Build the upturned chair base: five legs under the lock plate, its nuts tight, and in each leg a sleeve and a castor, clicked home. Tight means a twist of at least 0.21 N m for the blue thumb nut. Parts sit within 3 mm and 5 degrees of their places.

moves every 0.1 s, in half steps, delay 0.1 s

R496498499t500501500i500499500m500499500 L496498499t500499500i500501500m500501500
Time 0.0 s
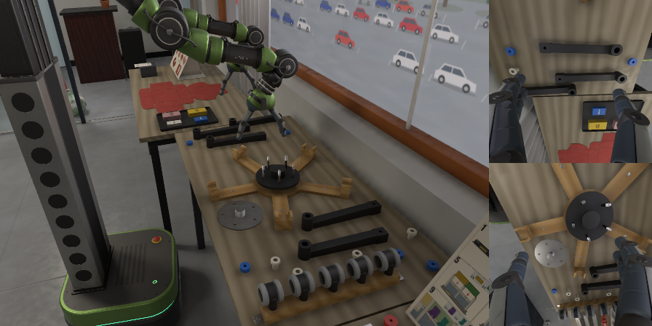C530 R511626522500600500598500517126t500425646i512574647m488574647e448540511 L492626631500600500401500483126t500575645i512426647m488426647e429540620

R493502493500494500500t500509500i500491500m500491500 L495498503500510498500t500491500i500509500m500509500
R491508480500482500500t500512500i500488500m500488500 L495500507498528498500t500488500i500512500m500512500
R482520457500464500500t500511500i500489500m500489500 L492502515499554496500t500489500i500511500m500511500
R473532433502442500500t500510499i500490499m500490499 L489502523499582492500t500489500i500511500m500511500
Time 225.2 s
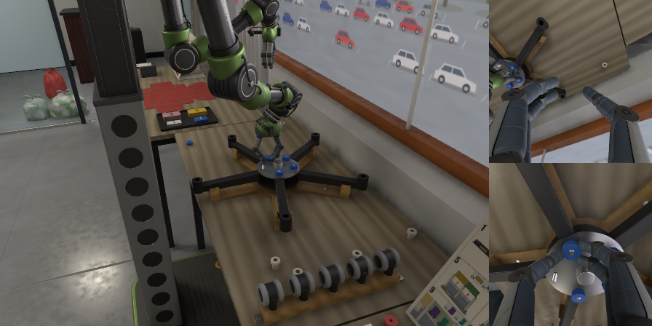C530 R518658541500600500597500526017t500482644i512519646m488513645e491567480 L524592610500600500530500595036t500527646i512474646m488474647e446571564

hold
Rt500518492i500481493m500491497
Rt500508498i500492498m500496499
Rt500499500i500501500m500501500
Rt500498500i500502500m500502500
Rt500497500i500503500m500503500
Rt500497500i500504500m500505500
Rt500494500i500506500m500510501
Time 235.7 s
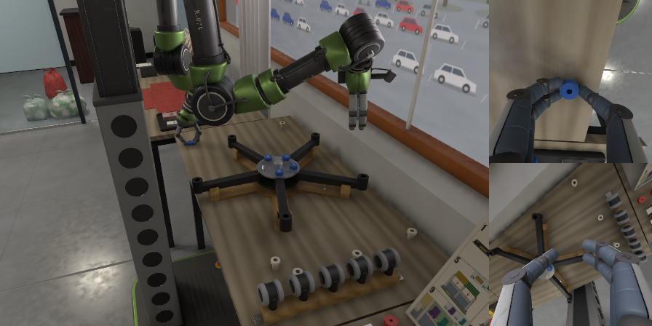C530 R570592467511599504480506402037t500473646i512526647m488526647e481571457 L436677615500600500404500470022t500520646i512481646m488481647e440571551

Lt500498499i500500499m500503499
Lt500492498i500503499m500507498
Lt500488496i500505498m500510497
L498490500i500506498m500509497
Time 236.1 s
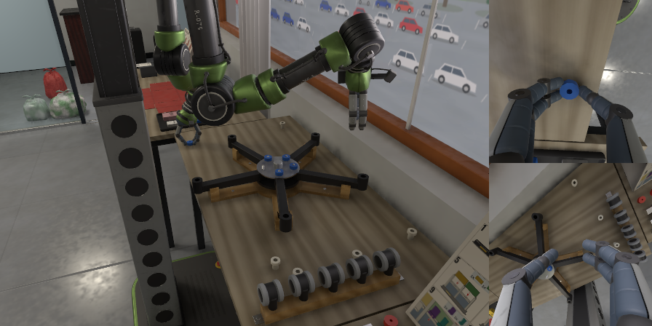C530 R570592467511599504480506402037t500473646i512526647m488526647e481571457 L436677615500600500404500470020t500519646i512481646m488481647e440571551

L498472500i500507498m500510497
L498456498
L498448500
L498456500m500511497
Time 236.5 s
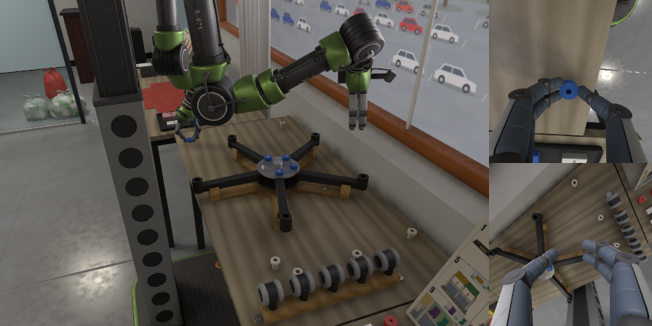C530 R570592467511599504480506402037t500473646i512526647m488526647e481571457 L435672615500600500404500470019t500518645i512482646m488481647e440570549

L498472500
Lt500490496i500508497
Lm500511496
Lt500489496
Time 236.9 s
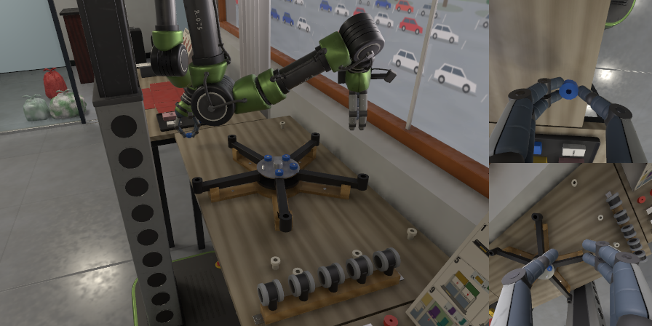C530 R570592467511599504480506402037t500473646i512526647m488526647e481571457 L435668615500600500404500470019t500518645i512482646m488481647e439570546

hold
L502500498m500511496
L512496488498506502500i500508497
L528492476495516505500t500488496m500512496
L548486461492526511500i500509497
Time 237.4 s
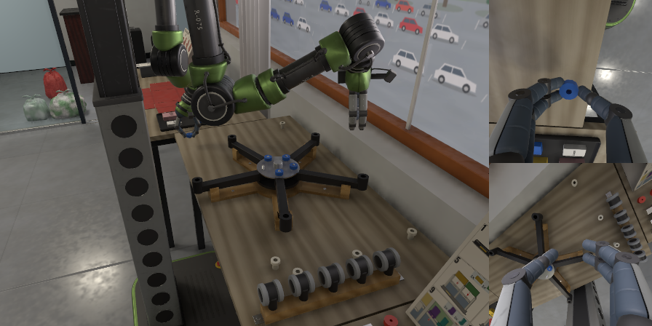C530 R570592467511599504480506402037t500473646i512526647m488526647e481571457 L436668614499600500404499471019t500518645i512482646m488482647e439570546

L564480449490534515500
L572478440488540514500
L574476434486544512500
L573474430484548510500
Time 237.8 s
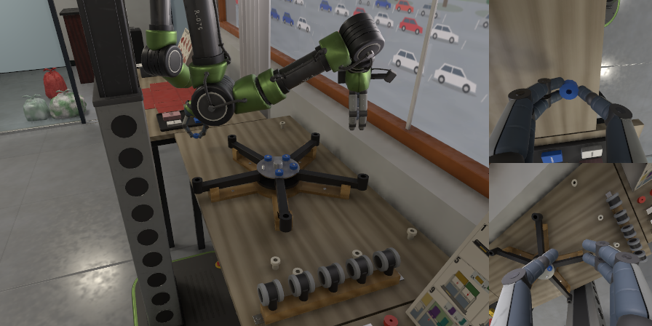C530 R570592467511599504480506402037t500473646i512526647m488526647e481571457 L446665607491599495401490489019t500518645i512482646m488482647e433569545

L574472426483550506500
L572472420484554500500
L569472413485558494500
L566472411488560488500
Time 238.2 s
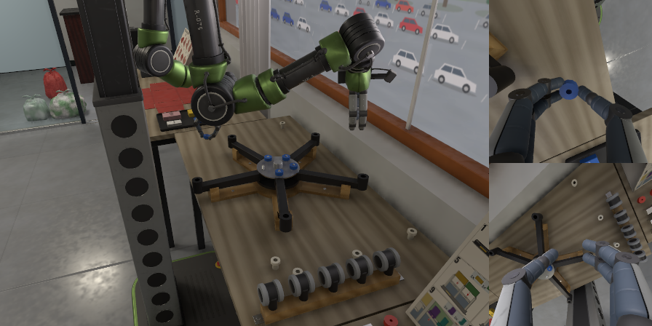C530 R570592467511599504480506402037t500473646i512526647m488526647e481571457 L459660594484598491403486520019t500518645i512482646m488482647e425569548

L564472408488560486500
L566474409490560484500
L566476409492560485500
L571480405492562483500
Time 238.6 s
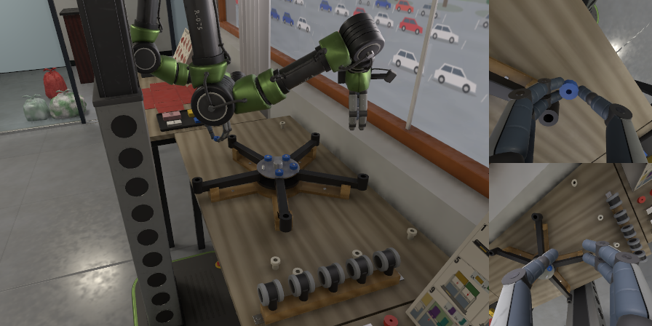C530 R570592467511599504480506402037t500473646i512526647m488526647e481571457 L471655579486599491416494554019t500518645i512482646m488482647e416568556

L577480402494562483500
L584480395496566483500
L590478386498570484500
L592478380498574486500
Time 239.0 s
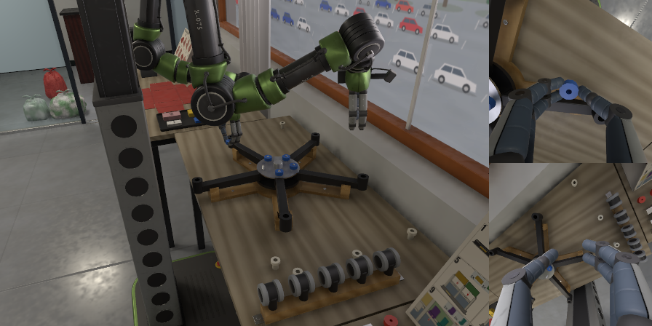C530 R570592467511599504480506402037t500473646i512526647m488526647e481571457 L484652563492599493441501581019t500518645i512482646m488482647e419568566

L595478377500576486500
L595478379502576486500
L588480382502572486500
L573490400501562490500
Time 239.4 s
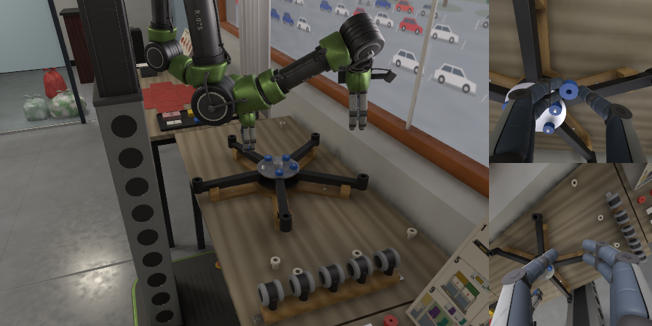C530 R570592467511599504480506402037t500473646i512526647m488526647e481571457 L501648542498600496483504598019t500518645i512482646m488482647e432571568

L558504424501548492500
L535520455501530494500
L517528478
L503522492
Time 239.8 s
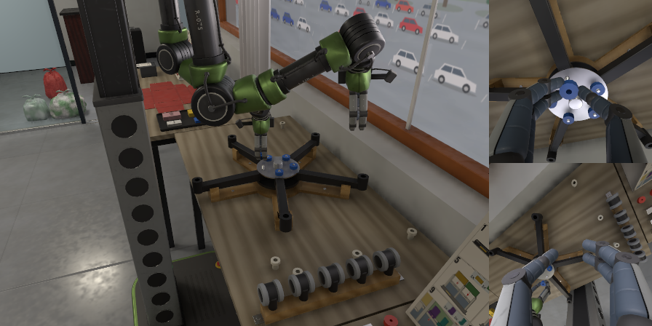C530 R570592467511599504480506402037t500473646i512526647m488526647e481571457 L513649528501600498515502599019t500518645i512482646m488482647e442571562

hold
hold
L498500502
hold
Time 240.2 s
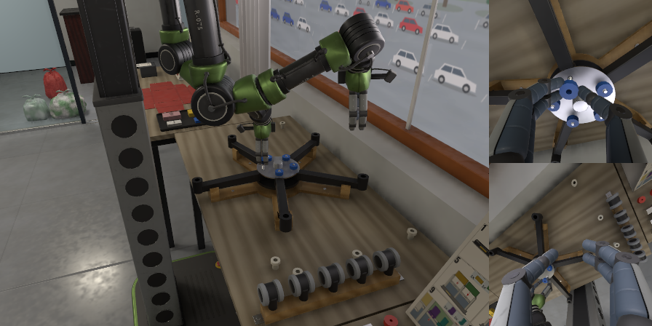C530 R570592467511599504480506402037t500473646i512526647m488526647e481571457 L513652527502600497516502599019t500518645i512482646m488482647e443571561

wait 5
L496502501
L493506503
L493514503
L496522501
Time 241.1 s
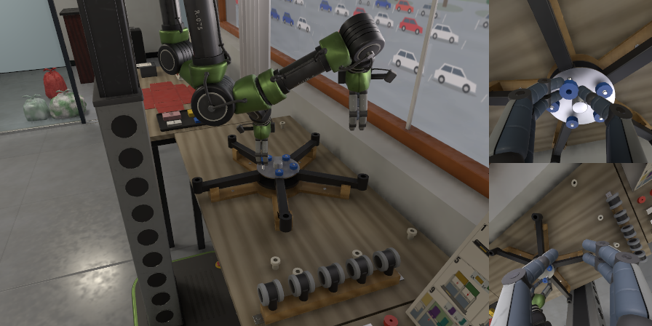C530 R570592467511599504480506402037t500473646i512526647m488526647e481571457 L513652527502600497516502599019t500518645i512482646m488482647e443571562

L498528500
L498528500
L498520502
hold
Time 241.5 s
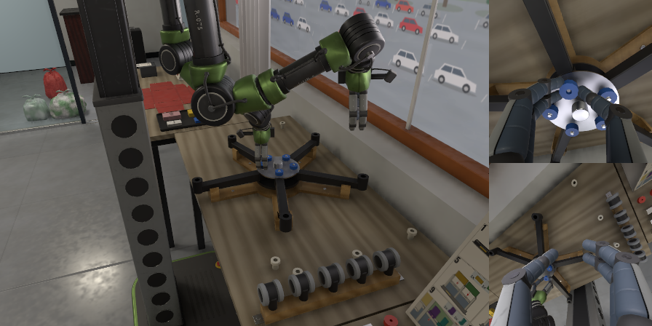C530 R570592467511599504480506402037t500473646i512526647m488526647e481571457 L513657527502600497516502599019t500518645i512482646m488482647e444571561

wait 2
L498502502t500494498i500505499m500507498
Lt500501500i500501500m500501500
Lt500502500i500498500m500499500
Lt500503500i500497500m500497500
Lt500503500i500496500m500496500
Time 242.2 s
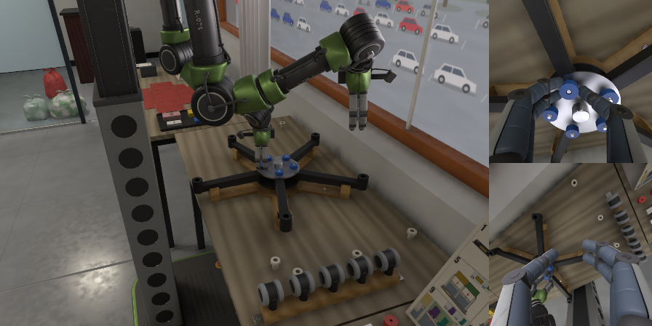C530 R570592467511599504480506402037t500473646i512526647m488526647e481571457 L513658527502600497516502599022t500520645i512481646m488480647e444571561

Lt500507500i500492500m500492500
Lt500507500m500493499
Li500496500m500496499
hold
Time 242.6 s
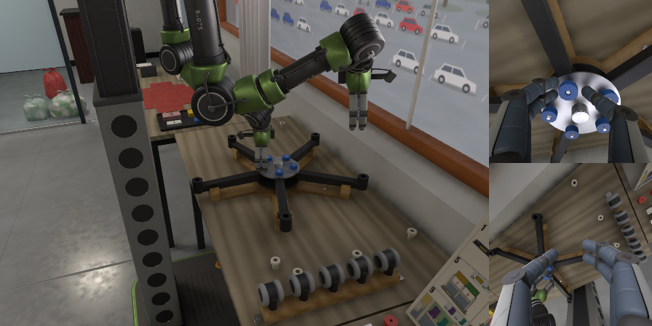C530 R570592467511599504480506402037t500473646i512526647m488526647e481571457 L513658527502600497516502599036t500526645i512474646m488473647e445571561

hold
L497498495
L494498485
L502496476
L516498472
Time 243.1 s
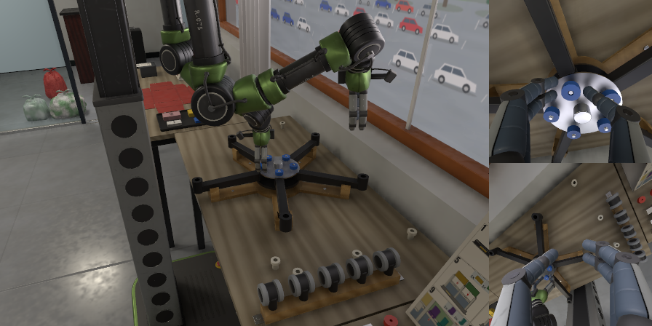C530 R570592467511599504480506402037t500473646i512526647m488526647e481571457 L513658526502600497516502599038t500528645i512473646m488473646e445571560

L523498469m500501500
L520498460
L505500454
L487500452t500494499
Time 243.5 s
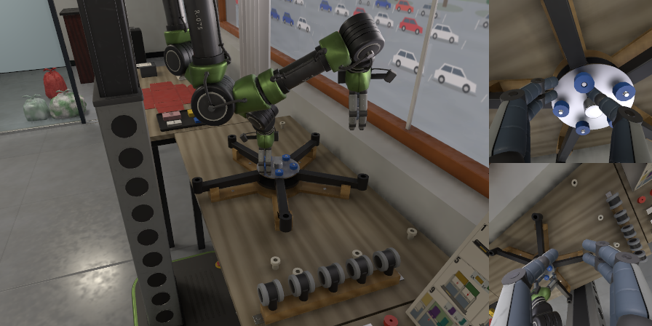C530 R570592467511599504480506402037t500473646i512526647m488526647e481571457 L516657520503600498516502599043t500533646i512473646m488473646e449571557

L465500463t500492499
L446500482t500491499
L440500507t500494499
L451502531
